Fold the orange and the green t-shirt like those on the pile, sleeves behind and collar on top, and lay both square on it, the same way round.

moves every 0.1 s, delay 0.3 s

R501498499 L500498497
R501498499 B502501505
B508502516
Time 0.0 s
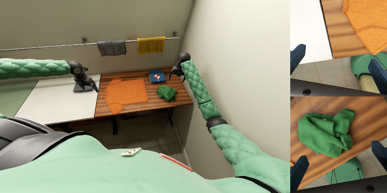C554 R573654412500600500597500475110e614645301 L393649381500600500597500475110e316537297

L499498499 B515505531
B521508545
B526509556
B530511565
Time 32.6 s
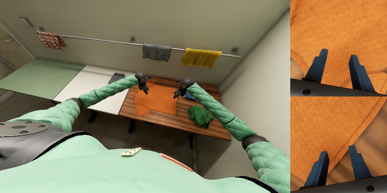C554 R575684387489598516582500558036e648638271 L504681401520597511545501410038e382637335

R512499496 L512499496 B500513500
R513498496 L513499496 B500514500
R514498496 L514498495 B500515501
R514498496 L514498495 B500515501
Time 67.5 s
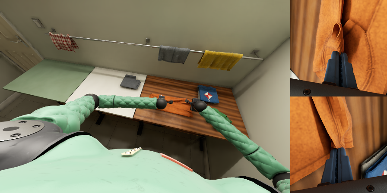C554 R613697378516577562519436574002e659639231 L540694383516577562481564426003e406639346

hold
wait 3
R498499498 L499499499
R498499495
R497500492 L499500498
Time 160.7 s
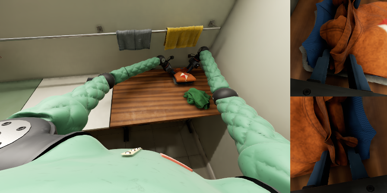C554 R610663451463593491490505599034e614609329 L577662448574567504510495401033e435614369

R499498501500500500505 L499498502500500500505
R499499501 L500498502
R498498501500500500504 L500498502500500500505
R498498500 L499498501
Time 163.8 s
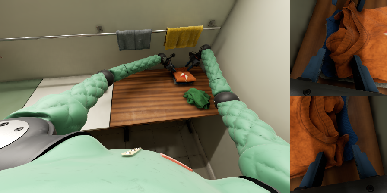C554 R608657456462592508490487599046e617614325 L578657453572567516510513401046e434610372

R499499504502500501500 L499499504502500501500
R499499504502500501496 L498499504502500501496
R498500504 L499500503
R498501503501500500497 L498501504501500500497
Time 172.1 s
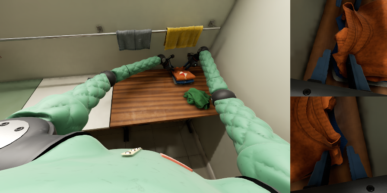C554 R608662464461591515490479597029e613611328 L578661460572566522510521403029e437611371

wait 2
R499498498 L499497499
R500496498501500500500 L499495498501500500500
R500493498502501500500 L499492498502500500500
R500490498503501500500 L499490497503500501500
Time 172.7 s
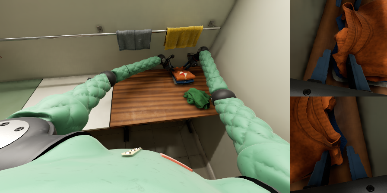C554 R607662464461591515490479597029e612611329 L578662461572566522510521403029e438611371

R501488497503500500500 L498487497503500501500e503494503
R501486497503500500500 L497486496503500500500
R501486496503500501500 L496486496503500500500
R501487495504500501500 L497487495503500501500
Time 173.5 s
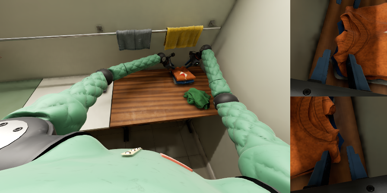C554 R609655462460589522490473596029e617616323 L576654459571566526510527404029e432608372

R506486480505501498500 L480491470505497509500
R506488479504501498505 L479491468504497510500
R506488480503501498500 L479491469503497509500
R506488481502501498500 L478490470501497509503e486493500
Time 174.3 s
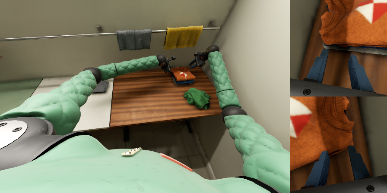C554 R613646449466588532491463592034e628626307 L562647439554575539510541409036e414604372

R504487481498501497500 L469482463495497509500
R504487480498501497504 L469482462494497510500
R505488481499501496500 L469482463494497510500
R505489482499501496500 L470482464494497509503e490484502
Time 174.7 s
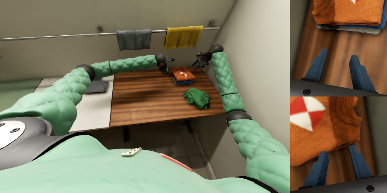C554 R616641441470590532490463593038e633628301 L551641425542582539510539408040e405599372

R504490483498501497500 L472483467494497509500
R503490484498501498500 L474484469494497508500
R502492487498501498500 L477487474494497507500
R502492489499501498503 L481488478495498506500
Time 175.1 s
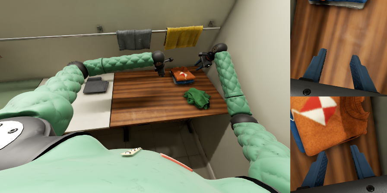C554 R618636433476592531490466593042e638629297 L537634410528589535509534406043e397592372

R502494492499500498500 L487491484496499504500
R501496494 L491494490498499502500
L495497495
L499498497499500501500
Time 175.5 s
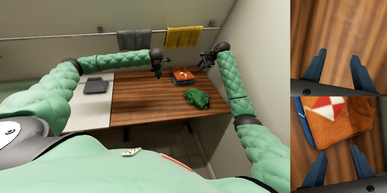C554 R619633428479593529491468594042e641628294 L527628399517594529510528405043e393588372

hold
hold
L499499499
hold
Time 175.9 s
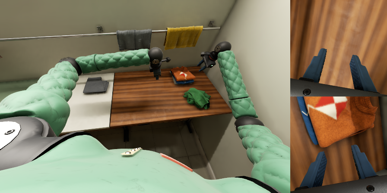C554 R620633426480594528490469595045e642628294 L525627396515595528510526404043e392587372

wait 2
R495500500499500500497 L496498497
R490502502498500499500 L491498494
R483505504497501498500 L483497490
R477507505496501498489 L477496486
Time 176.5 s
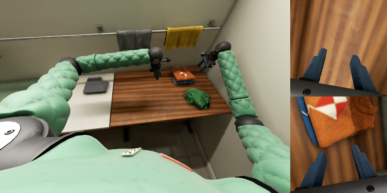C554 R620633426480594528490469595045e642628294 L525627396515595527510526404043e392587372

R472510506495500497500 L471495483500500501500
R470511507495500497496 L467496480
R470513508494501497500 L464495478500499501500e470491485
R473513507494501497500 L463495476500499501500e468491483
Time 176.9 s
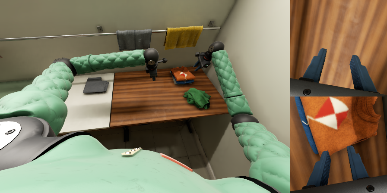C554 R612636429482596523490475596031e638628297 L517626391515595527510526404043e385586369

R479513505496501497500 L464494476500500502500
R483513504497500497500 L465495476499500502500
R489512503497500498500 L464494474499499502500
R493511502498500498497 L462494472
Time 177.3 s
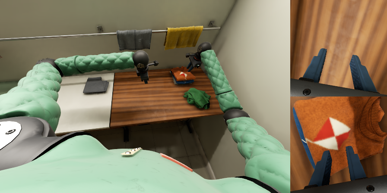C554 R600642432487598515490483598027e631627305 L502624382513595528511527404043e372582362

R496511501498501498500 L460493471500500502500
R497511501499501498500 L458492469500500503500
R498511500499500499500 L461493470499499503500
R499511500 L472495478499499502500
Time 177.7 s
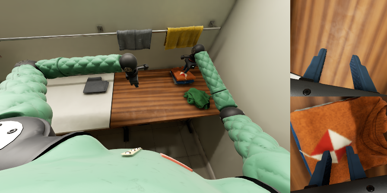C554 R595648434490599511490488599024e627628308 L485622371511596527511526404043e357579352

R500506500500500499500 L486497489
hold
hold
L501499499500500501500
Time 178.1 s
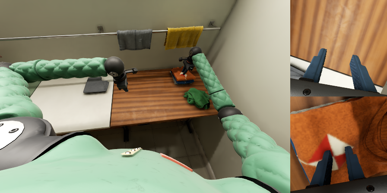C554 R595653435492599510490490599024e626628310 L471620362508596527511526404043e343573340

hold
R500498498
hold
L501498499
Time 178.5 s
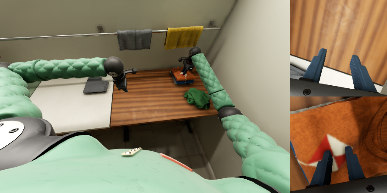C554 R594653435493599510490490599024e625628309 L470620361507596527510526404043e342573339

R502499499 L502498499
R503499499
L502498499
hold
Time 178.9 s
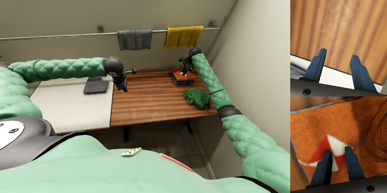C554 R594653435493599510490489599024e626628309 L471620361507596527510526404043e342573339

hold
R500496498500500501500
R501493498
R501489498501500501500
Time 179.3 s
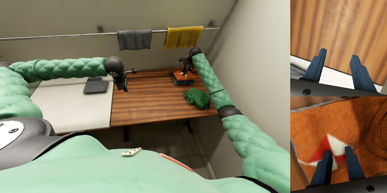C554 R595653435493599510490489599024e626628309 L471620361507596527510526404043e342573339

R501486498501500502500
R501483498501500502500
R502481498501500502503
R502482497502499501500
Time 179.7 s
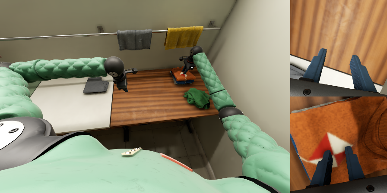C554 R595650435491599511490489599024e626628309 L471620361507596527510526404043e342573339

R502484496502500501500
R504484493502502501500
R507485490502503500500
R512485484503506499500
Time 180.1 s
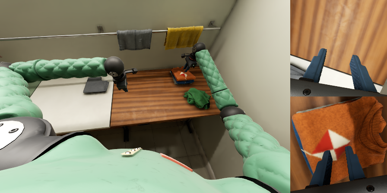C554 R595643434489599513490486599027e628627309 L471620361507596527510526404043e342573339

R515485479503508499500
R519484476503510499500
R518486475503510499503
R519487476503510498500
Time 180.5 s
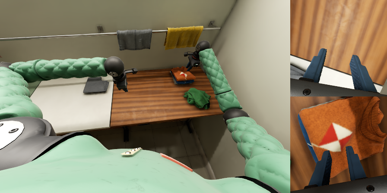C554 R599637429491598517497483598027e631627306 L471620361507596527510526404043e342573339

R516490479502509499500
R512492484502507499500
R508495489501504499500e500504495
R505497494500502500500
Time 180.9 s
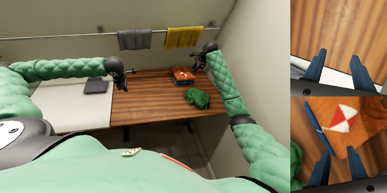C554 R606632419496597523511478597030e638630297 L471620362507596527510526404043e342573340

R502498497
hold
hold
hold
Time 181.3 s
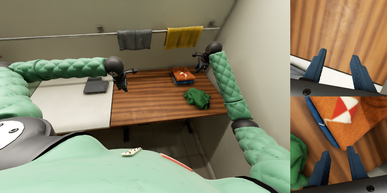C554 R609630416498597524516477596030e640632293 L471620362507596527510526404043e342573340

L501498499e502497503
R500499499 L501496499e502495503
L501493499e501495502
R501500499e497495500 L500491498e502495501
Re497493499 L500489498e502492502
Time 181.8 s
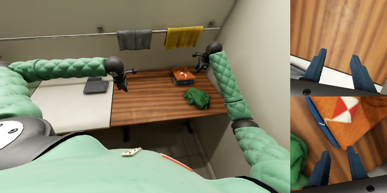C554 R609631415498597524516477596030e640632292 L471620362507596527510526404043e342572340

Re497492499 L501487499e502490502
Re497491499 L501485499e502488502
Re496490498 L501484499e502487502
Re496488498 L501482499e502485502
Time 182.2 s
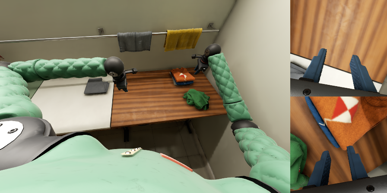C554 R609634416498597524516477596030e640634291 L471620362507596527510526404043e342573339

Re496487497 L501481498e502484502
Re496487497 L501480498e502482502
Re495487497 L501479499e502482502
Re495486498 L501477499e502482502
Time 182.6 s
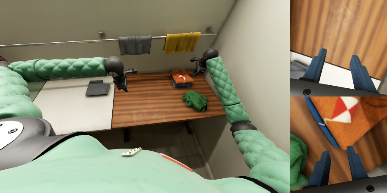C554 R609641416498597524516477596030e639636289 L471620362507596527510526404043e342573340

Re495485498 L501477499e502481502
Re495485498 L501477499e502480502
Re495484498 L500476499e502480502
Re495484498 L500476498e502480502
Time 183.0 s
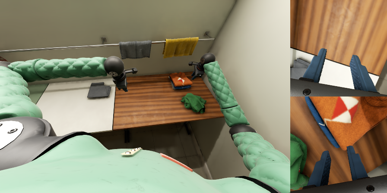C554 R609650416498597524516477596030e638639286 L471619362507596527510526404043e342573340

Re495485499 L501477498e502480502
Re494485499 L501477499e503481503
Re494485499 L501477499e502482502
Re494484500 L501478499e502481502
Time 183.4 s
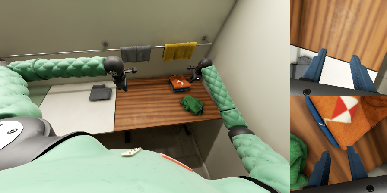C554 R609659415498597524516477596030e637642284 L471619362507596527510526404043e342573339

Re494484500 L501480498e502481502
Re494484500 L501480498e502482502
Re494484500 L501481498e502483502
Re494485501 L501484499e502485502
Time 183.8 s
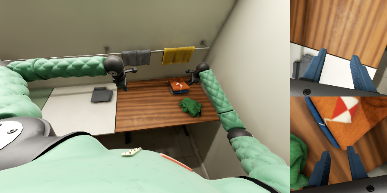C554 R609668415498597524516477596030e636644281 L471619362507596527510526404043e342572339

Re494487502 L501486499e502487502
Re495490503 L501488498e502490502
R500497499e495493504 L501489498e502492502
Re496494504 L501491499e502494502
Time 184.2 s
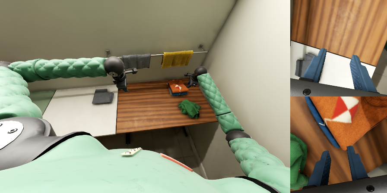C554 R609677415498597524516477596030e634646280 L471620362507596527510526404043e342573339

L501493499e501497502
L501495498e501499502
hold
hold
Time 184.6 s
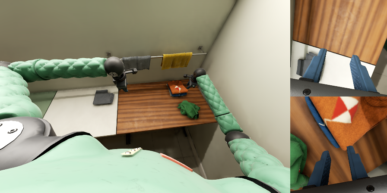C554 R609680415498597524516477596030e634647279 L471620362507596527510526404043e342572339

hold
R503500495500502500500
R506501490500503501500
R509504484500505502500
R512505479501508502500
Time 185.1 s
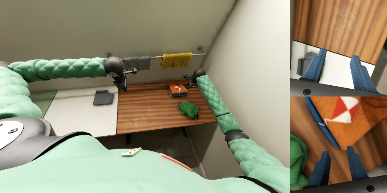C554 R609680415498597524516477596030e634646279 L471620361507596527510526404043e342572339

R515507474500510502500
R517509472500511503503
R516510472500511503500
R515511471500511503500
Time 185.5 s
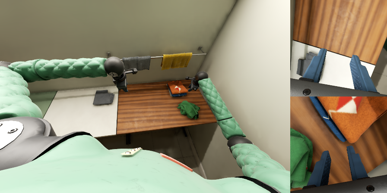C554 R613683408498597524526477594030e635649272 L471620361507596527510526404043e342572339

R513511473500510502500
R511511475500509502500
R509510479499507502500
R508511480499507502500
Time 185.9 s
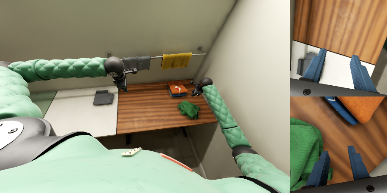C554 R620688396498597525542478588033e638652260 L471620362507596527510526404043e342572340

R506512481500507502500e494508486
R505514481500506502500
R505513482500506501500
R505510485500505501500
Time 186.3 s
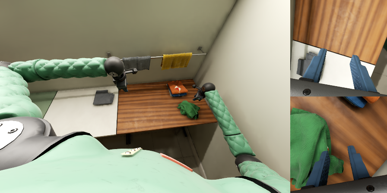C554 R623693388498597524552480583033e639655250 L471620362507596527510526404043e342572340

R503508488500504501500
R503505492
R501502496500501500500
hold
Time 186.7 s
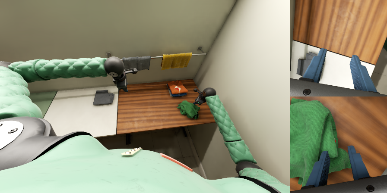C554 R625699381498597524560482578033e637657242 L471620362507596527510526404043e342572340

R500499499
hold
hold
R501498498 L503500499
R501497497501501501500 L507501500
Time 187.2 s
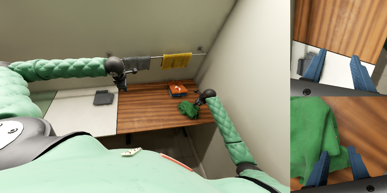C554 R625700380498597524561482577033e637658240 L471620362507596527510526404043e342572340

R502496495 L513504501499499500500
R503495492502501501500 L518506502499498500500
R504495490502502501500 L524509504500498501500
R504494489502503501500 L529511505500498501500
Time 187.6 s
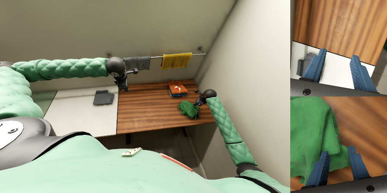C554 R625700379497597525561482577033e637658240 L473621362507596527511526404043e343573341

R504493488503503501500 L534512506499497500500
R504493487503503501500 L537514507499497500500
R504495486503503501500 L540516507499497500500
R503494487503503502500 L541517507499496501500e546519527
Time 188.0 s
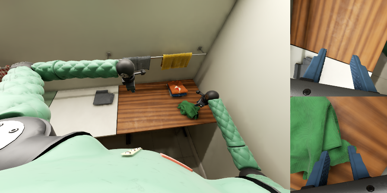C554 R627697375497596528564480574033e638658235 L483626365505597526514525404043e353579350

R503496486503504502500 L544519508499496501500
R503497488503504501500 L545520509499496500500
R502499487502504502500 L546521509499496500500
R502499486502506502500 L546522509499496500500
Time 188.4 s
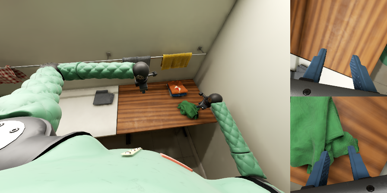C554 R628695370497594533568478570033e638658227 L501633368503597524519523404043e372588361

R502500485503507503500 L546523509499496500500
R501502484503508504500 L545523509499496500500e549517511
R502503483502509504500e487508485 L543522509499496500500e546514509
R501503483502509504500 L542523509499496500497
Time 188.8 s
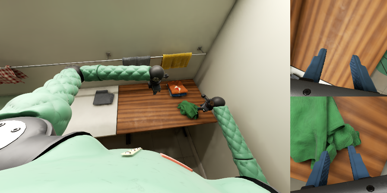C554 R629696364497593536574478563033e637659219 L521643372500598522524521405043e393597369

R501503484503509504500 L539523509499496499500
R502503485503509504500 L537522508499496499497
R501503487502508504500 L532521507499496499500
R500502489501507503500 L529522507498496499500
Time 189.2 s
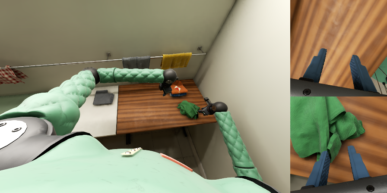C554 R630697357496591540583481552033e632661210 L540654377498598519530519407041e413604373

R500501492501505502500 L527523507498497499500
R499501494501503501500 L526524506498497499500
R499499497 L526527506498496498500e528512495
R499498499500501500500 L526529506498496497500
